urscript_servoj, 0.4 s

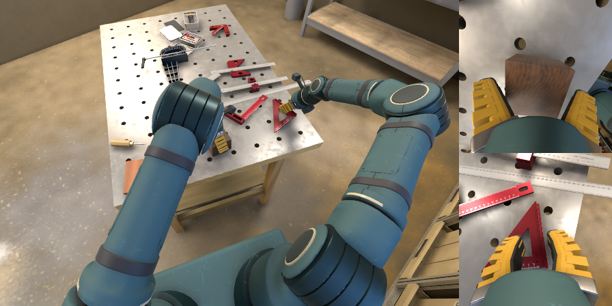R joints 58 62 37 74 -32 25 132, 641 -481 43, 53 22 -82, 38 -93 0, 38. L joints -46 80 -34 74 30 43 112, 573 -143 45, 1 -7 -100, -99 -17 0, 87. Torso joints 146. Camera 76 -23 730, 52 -18 -84, -33 -94 0
servoj([1.0177, 1.0771, 0.6523, 1.2914, -0.5614, 0.4399, 2.3046]) # right
rq_move(144) # right
servoj([-0.8089, 1.3986, -0.5865, 1.2832, 0.5264, 0.7462, 1.9532]) # left
rq_move(0) # left
set_torso([0.146])

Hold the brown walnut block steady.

servoj([1.0178, 1.1026, 0.6449, 1.2779, -0.5610, 0.4281, 2.2900]) # right
rq_move(148) # right
servoj([-0.6050, 1.2232, -0.3474, 1.4900, 0.6428, 0.4920, 1.6464]) # left
